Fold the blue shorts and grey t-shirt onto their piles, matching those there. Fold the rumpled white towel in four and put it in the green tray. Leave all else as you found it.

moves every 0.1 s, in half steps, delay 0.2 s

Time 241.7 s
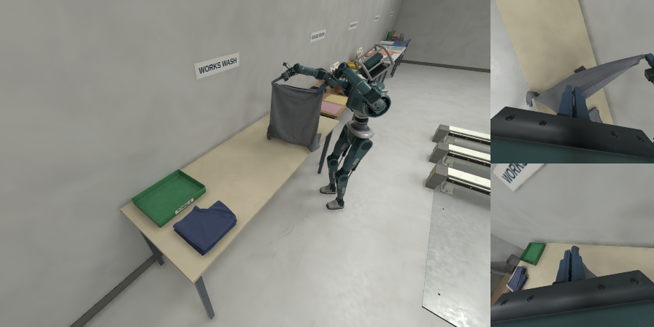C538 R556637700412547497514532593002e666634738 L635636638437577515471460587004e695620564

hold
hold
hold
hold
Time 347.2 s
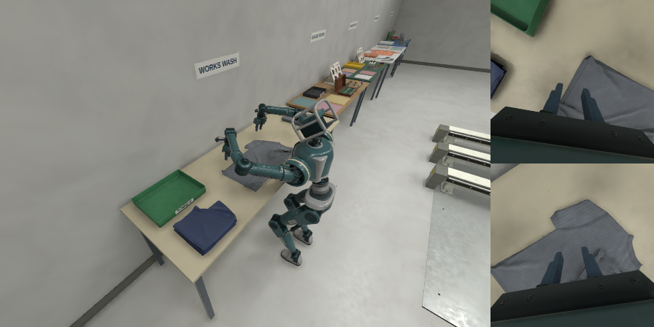C538 R524722645487598516578500563036e604684638 L463721544484598506536500593036e493682470

hold
hold
R499516515504510502500 L494516508501486498500
R499534529508520502500 L490532515502472496500
R500544536508524502500 L487542521500466496500
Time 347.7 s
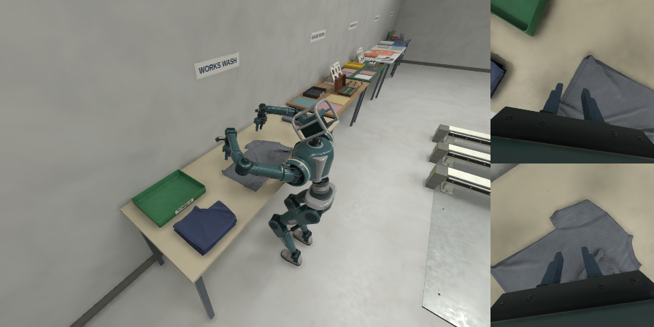C538 R524722645487598516578500563036e605684638 L463722544484598506535500594036e493682471

R500540536508524502500 L486538520500466496500
R500538536510522503500 L488538519502466496500
R498540535510522503500 L488538519502464496500
R500542536508524502500 L488540519502464496500
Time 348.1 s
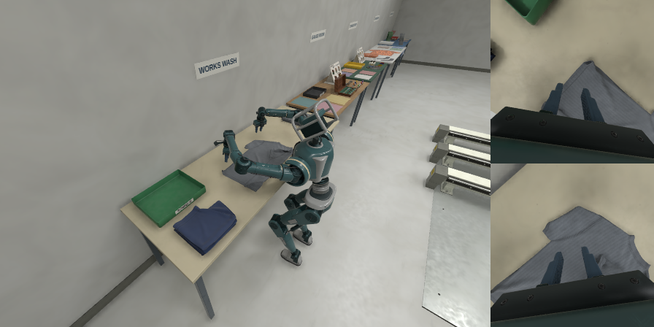C538 R524731653490596525589497546036e604688639 L460731549486599502508499600036e492685477

R500540536508524502500 L486538518502466496503
R500538536510524503500 L486540518503466495500
R501540534510522503500 L487538521503466495500
R500538536510522503500 L488538519502466496500
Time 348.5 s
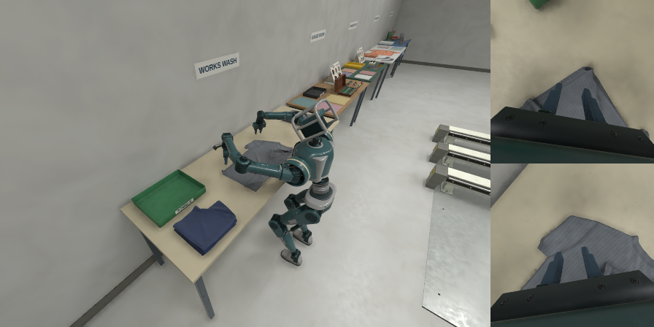C538 R524739660493595532595496532036e603690639 L458738552489599500485498599039e492688482

R500540536510524503500 L490538520502466496500
R501538534510524503500 L488538519502468496500
R501540534508522502500 L487540521502466496500
R501540534508522502500 L487538521502466496500
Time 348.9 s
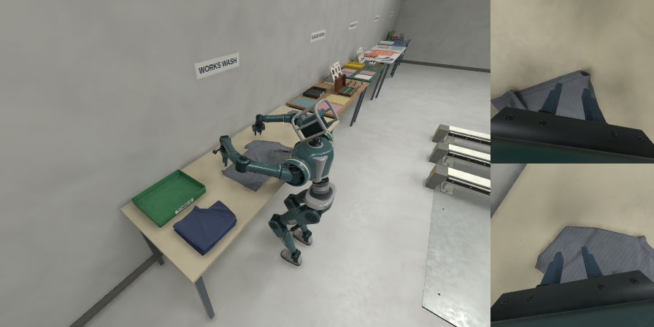C538 R524747668497592539599497515036e600694638 L455746556493600500461497592039e492692488

R501540534510524503500 L488538519500466496500
R501538534510524503500 L488538519502466496500
R501538534510522503500 L489540521502466496500
R501538534510522503500 L487538521503466495500
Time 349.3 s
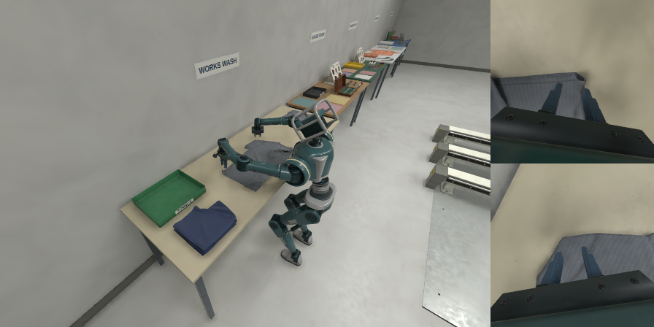C538 R524756675503589545600498497036e596699637 L453755560496600499439499579039e493697496

R500536531508522502500 L488534519502470496500
R499522520505514503500 L495522511501480498500
L498508504
R502498501
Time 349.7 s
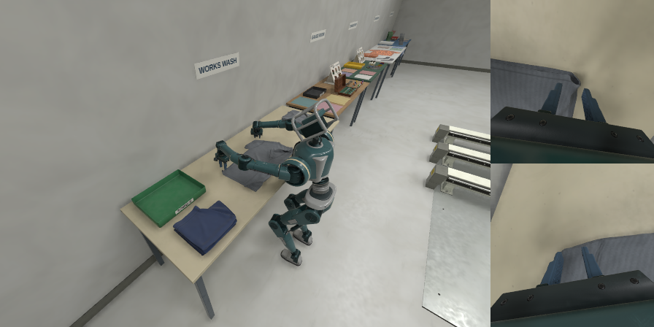C538 R524764682510587549598500481036e590704633 L450762564500600500422500563039e495702504

hold
hold
hold
R501512503 L497514501
R502522505 L496528503
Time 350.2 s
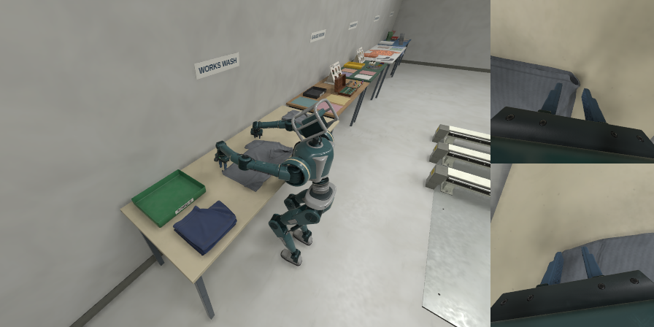C538 R524764682509587549598500481036e590705633 L450763565500600500421500562039e495702505

R501528507 L496536503
R501526507 L496534500
R503526508501500498500 L496534500
R503526508 L496532500
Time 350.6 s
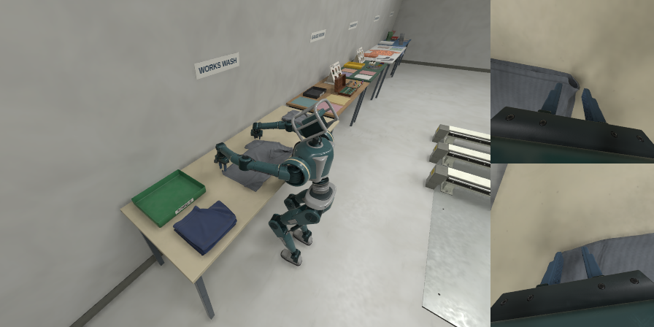C538 R525768683509587549598500481036e589707632 L450767565500600500421500562039e496705506

L497520501
R499504502 L500508500
R500500500500502500497
hold
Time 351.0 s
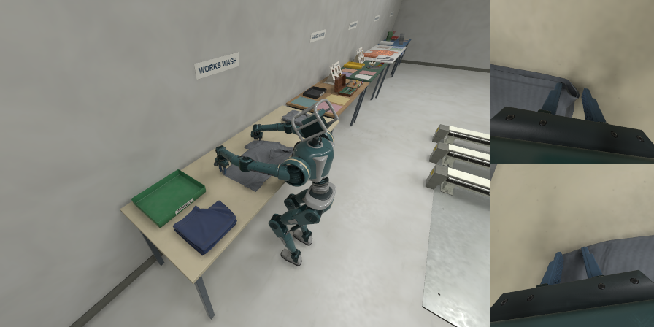C538 R525772684510586549598499481036e588710631 L449774565500600500421500562039e497709508

hold
hold
L500500500
R501504503 L500504500
R500506504500500500503 L500508500
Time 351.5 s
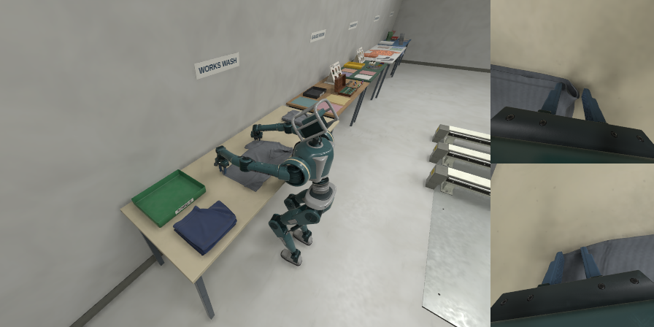C538 R525772684511586549598499480033e588710630 L449774565500600500421500562039e497709508

R500508504 L500510500
R501506503 L500508500
R501506503500498500497 L500508500
R500508504 L500510500
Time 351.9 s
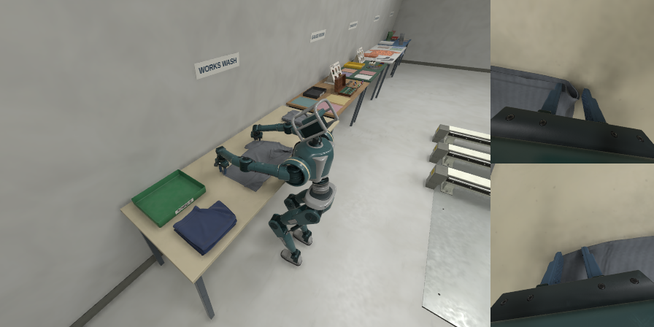C538 R525774685511586549598499480036e587710630 L449775565500600500421500562039e497709508

R500508504
R501508503500500500494 L503510499500502500493
R501510503 L504510497
R501508503498500499492 L504510496500500500486
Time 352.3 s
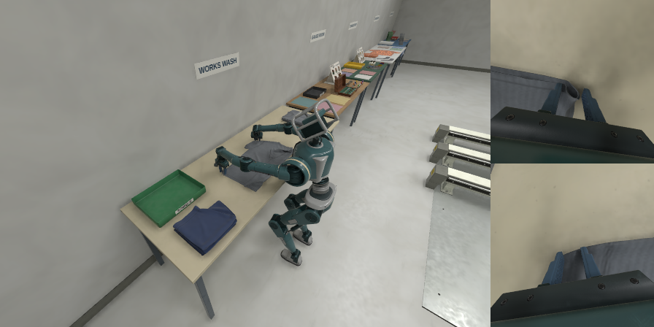C538 R525774686510586549598500481029e587711630 L449775565500600500421500562039e497710509

L504510497
R500510500498502499493 L504510497500500500490
R502510501 L504510496
R502510501500500500494 L504510496500500500492
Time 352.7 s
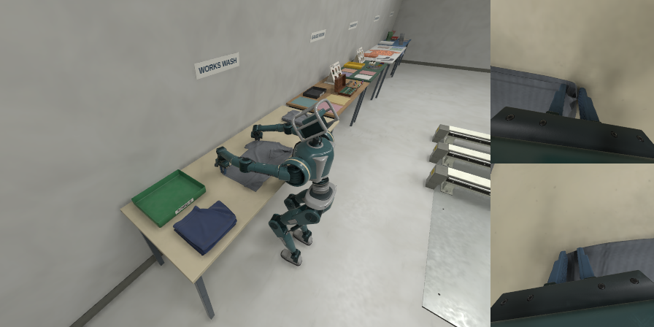C538 R525774686510587549598500480016e587711629 L450775564500600500422500562020e496709507

L504510496
L504510496
L504510496500500500495
L504510496
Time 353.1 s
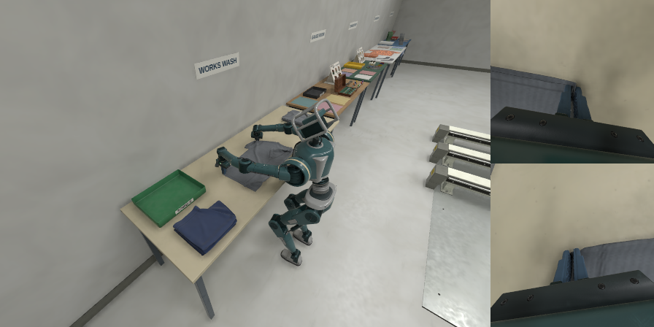C538 R525774686510586550598500480007e587711630 L451775563500600500422500562007e495709504

R499512502
hold
R500510500
hold
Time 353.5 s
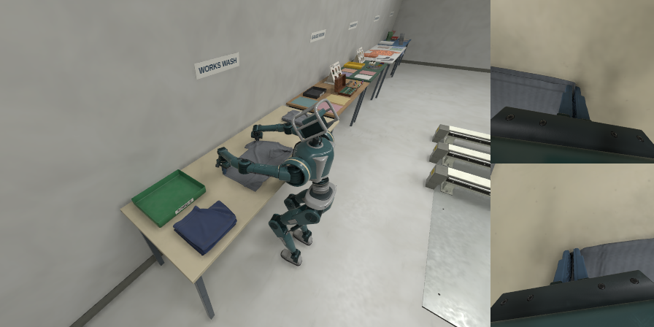C538 R525774686510586550598500480007e587711630 L452775563499600501422499562003e495709503

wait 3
R500512500
hold
hold
R499502502
hold
R499504502500500500495
hold
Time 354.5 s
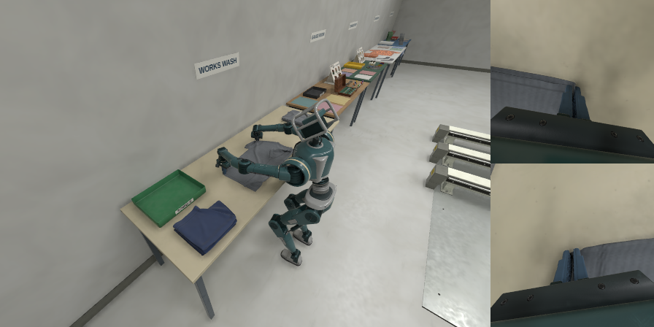C538 R525774686510586549598500480007e587711630 L452775563499600500422499562003e495709503

hold
hold
R500502500
hold
R499502502
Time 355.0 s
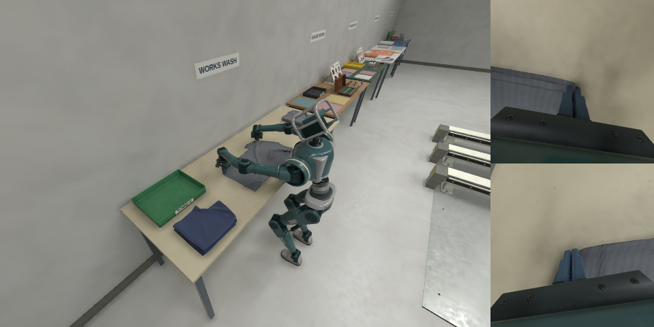C538 R525774686510586550598500480002e587711630 L452775563499600500422499562003e495708503

hold
R498502499
hold
hold
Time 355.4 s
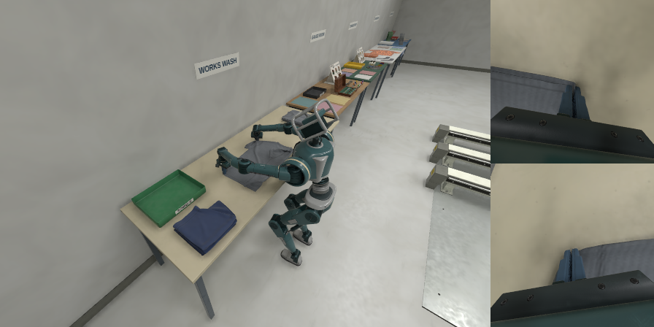C538 R525774686510586549598500480002e587711630 L452775563499600500422499562003e495708503

hold
R499502502500500500510
R500502500500500500506
R500502500500500500495
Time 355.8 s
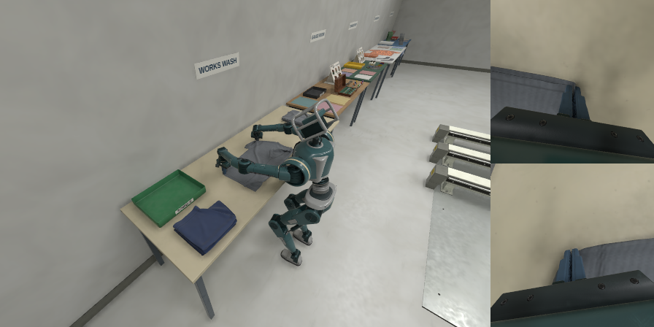C538 R525774686510586549598500480004e587711630 L452775563499600500422499562003e495708503

hold
hold
hold
hold
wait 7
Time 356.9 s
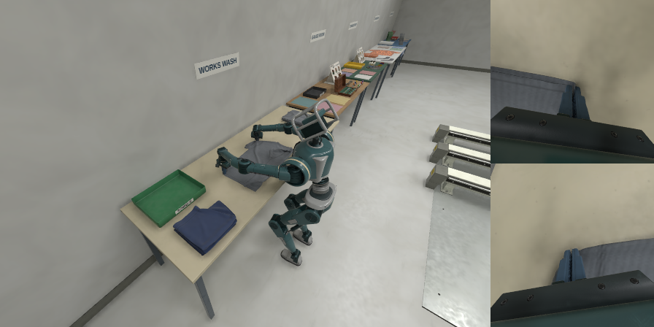C538 R525774686510586550598500480003e587711630 L452775563499600500422499562003e495708503

hold
R499504502498500499500
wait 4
R498500499 L501508498
R502486496496504498500 L502496496
R505470494495508497500 L503484495498500499500
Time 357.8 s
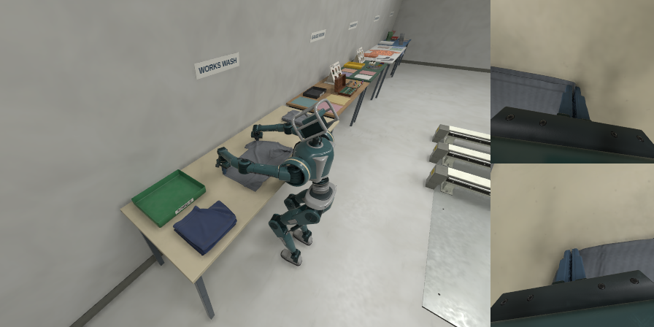C538 R525774686510587549598500480003e587711630 L452775563499600500422499562003e495708503

R509458491492510498500 L504474493
R512454490492510498500 L505470494
R513456488493510501500 L507474495
R514460485494510504500 L506478492502500501500
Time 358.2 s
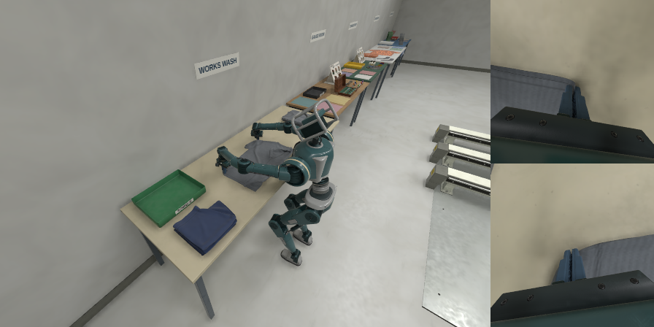C538 R526769685513588545597498476003e587708630 L452772562500600500422500562003e494707501

R520462483491510509500 L509480491504500504500
R522464480491510513500 L510480489505498507500
R527466478492510516500 L513482488507500508500
R531466475492510516500 L513484487507500508500
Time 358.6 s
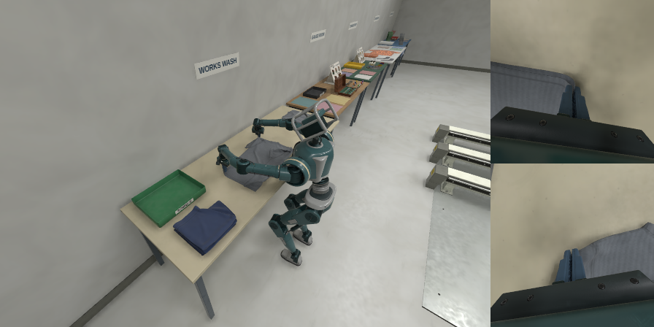C538 R529760682513591539595499469003e592703634 L454767560498600501422498562003e492704496

R534470472492510516500 L516486486507500508500
R535472471492510516500 L517486484507500508500
R536482469493510514500 L517492484505500507500
R535488471493510514500 L516494486505500507500
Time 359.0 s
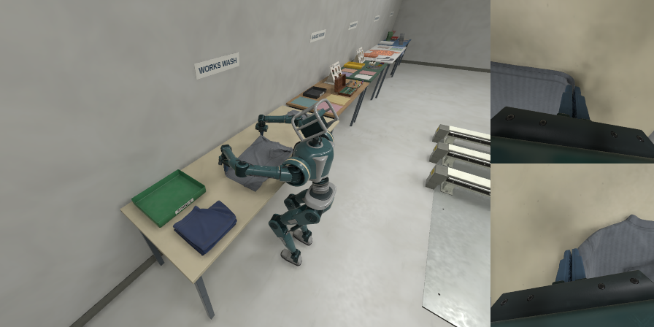C538 R537752676504594533592510462003e610698643 L457763557491599507422489562003e490700484

R534496472494510517500 L518498487507500508500
R534500472495510520500 L516498486508500511500
R535504471495510520500 L517502484508500511500
R538508470495510520500 L519504485510500512500
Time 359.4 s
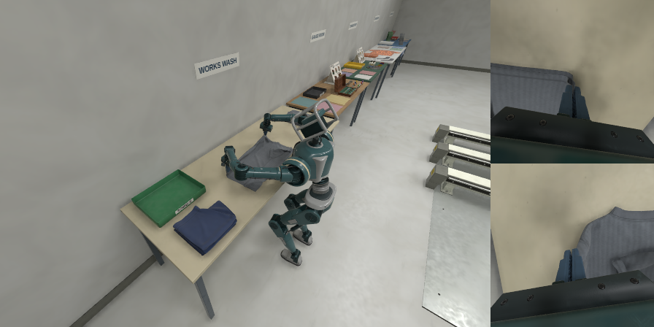C538 R543750671496595530588518455003e620698646 L461762555486598511423482561003e490700478

R538510470494510521500 L519506485510500512500
R538510470494510521500 L519504485508500511500
R536512469495510520500 L518506487508500511500
R535514471495510520500 L518506487508500511500
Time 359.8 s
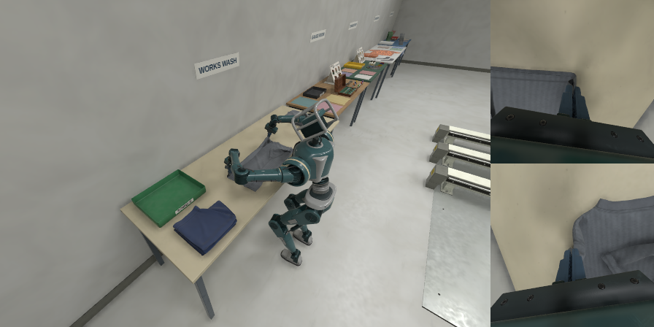C538 R552751663481595527580530448002e639701647 L465763551477596518425470559003e491700467

R532514472497510519500 L516508486508500511500
R531514475497510519500 L516508486508500511500
R528518476498510517500 L515510488509500509500
R527524478502512514500 L514512489509500509500
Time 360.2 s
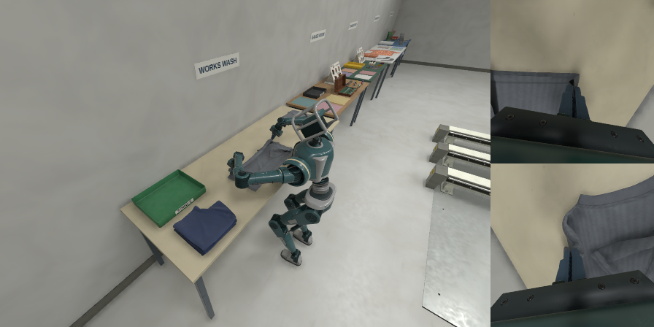C538 R558753658471592526571539442002e649702646 L468764548470593523427462558003e492701462

R526530480503512513500 L514514489508500511500
R525534481502512514500 L513516488508500511500
R525538481500512513500 L512516490506500510500
R523542480502512514500 L512518490507500508500
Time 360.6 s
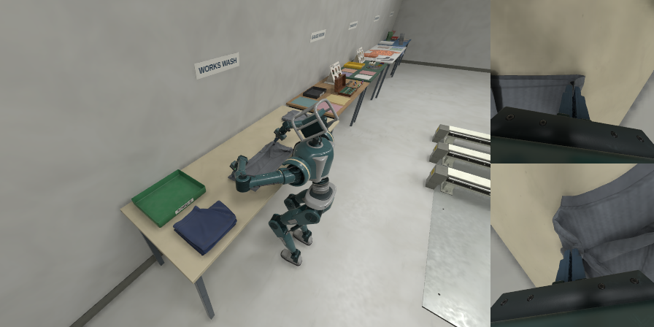C538 R564758653463588529562547437002e659704644 L472766546463589529430454555003e493703457

R520544483502512514500 L512520490509500509500
R517542484503512513500 L512520490509500509500e505506485
R510528489501508507500 L507514495504500506500e502502492
hold
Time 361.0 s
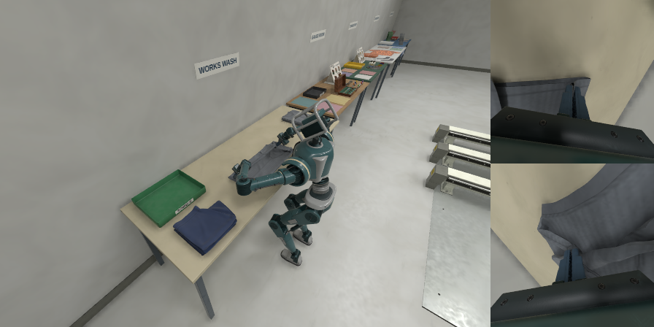C538 R569768649456583534549554432002e666707641 L474771543457583534434445551003e494706452

L500500500500500500500
hold
hold
R500500500
hold
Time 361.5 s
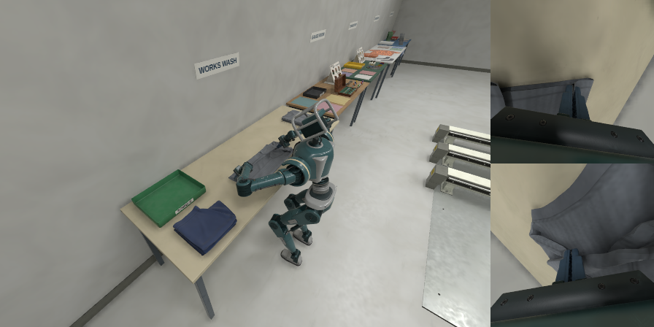C538 R570770648455582536546555431002e666707641 L475772543455582535435443551003e494706452

R503498499
hold
hold
hold
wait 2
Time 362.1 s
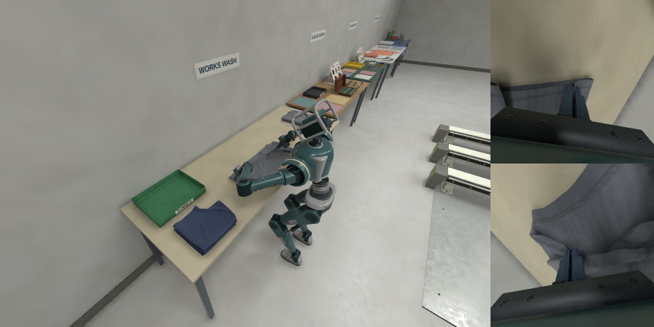C538 R570770648455582536546555431002e667707641 L475772543455582535435443551003e494706452

hold
R496498503
R492496507 L499500502
R489496508501500503500 L496500503
R489496508 L496500503502500501500
L499500502
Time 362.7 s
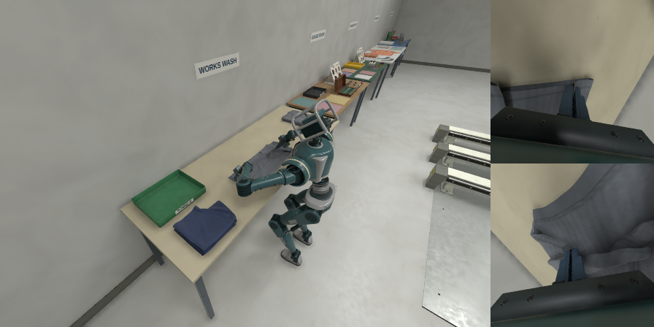C538 R570770649456582536546555431002e666707641 L475772543455582535435443551003e494706452

hold
hold
hold
R500500500500500500523 L500500500500500500527
hold
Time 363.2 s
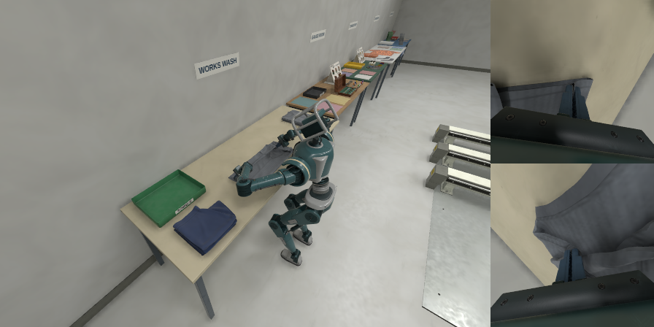C538 R568769650455582536546556431002e665707641 L475772544455582536436443551003e494706452

hold
hold
hold
hold
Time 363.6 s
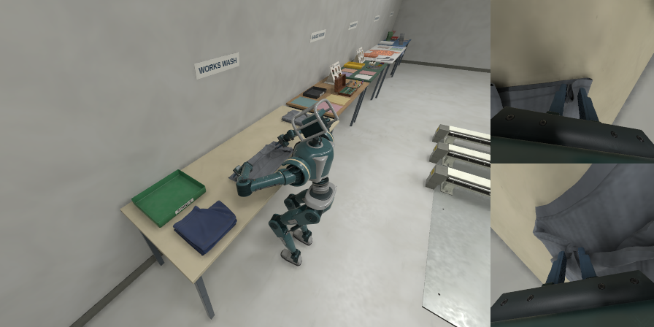C538 R568769650455582536546556431025e665707641 L474771544455582536436442550030e494706452

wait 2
R513488493496496491503 L520502483494500495500
R525476486494490481505 L539498468488500487500
R526466484493488478500 L542492465486504484500
R518466487493486478500 L534486472484506483500
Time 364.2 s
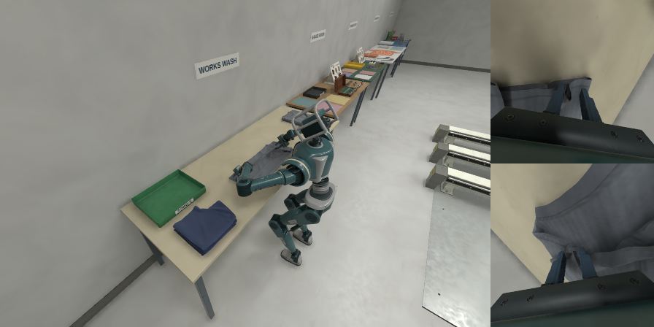C538 R569768649456583534548554431028e666707641 L476772543456583535435444551030e495706452

R512464490490486479500 L527476478481510484500
R510462489490486479500 L525462481480512483500
R507458490492486480500 L524452483480514483500
R505460491492484480500 L521448486480516483500
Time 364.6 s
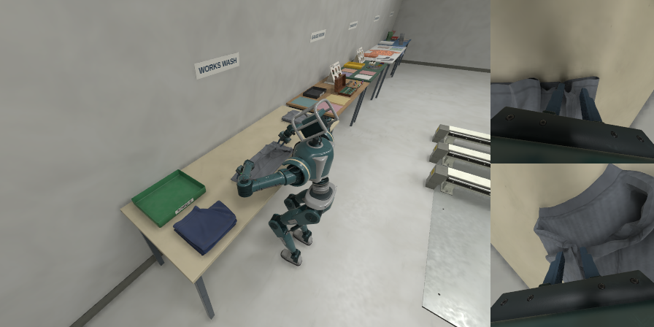C538 R574761646467591526562542433030e666705641 L484769536468591526431459560030e496703449

R503462490494484481500e474482511 L517450488483518485500e500468509
R502464492495484484500 L515454492484520487500
R500466496496484487500 L515460492487526491500
R497470496497482487500 L513462496491530495500
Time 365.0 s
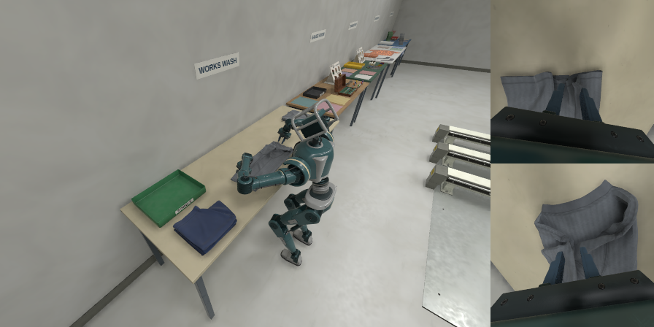C538 R575753644478596517574528439030e662702643 L488758533481597516435476572030e495697450

R493470496499482488500 L514464498493532496500
R493470496498482490503 L515464501493532496503
R492472498498482490500 L517464502493532496500
R490472497500482491500 L514466503493530496500
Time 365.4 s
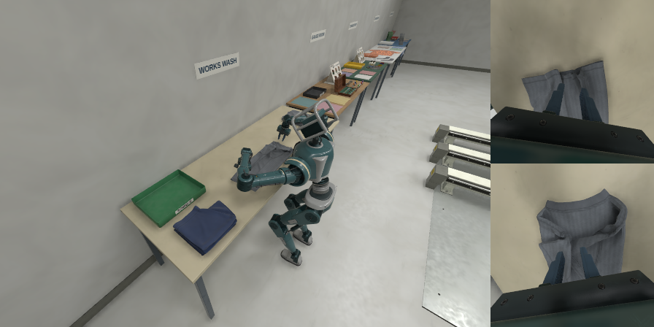C538 R574746643485598513584520449030e657700644 L491750532488599511451484586030e495693451

R487472498500480491500 L515468505493530496500
R487474500499480488500 L515468505493532496500
R485476499499482488500 L516468508493532496500
R482478500500482491500 L515470510492532494500
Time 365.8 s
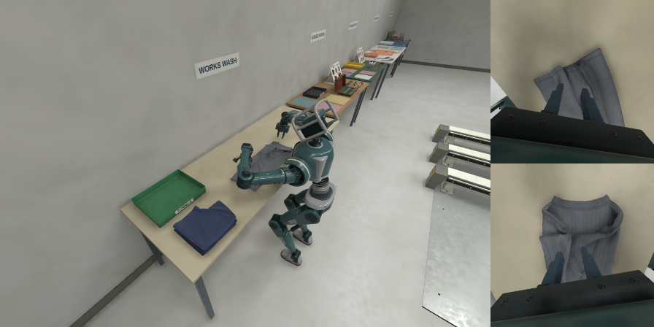C538 R572740642490599511591514461033e651698646 L495743532493599508472490595033e495690453

R479480501500482491500 L516472513492532494500
R479480501498482490500 L515474514493530496500
R477480502498482490500 L514476516493530496500e497480528
R479484503500482491500 L512478515493530496500
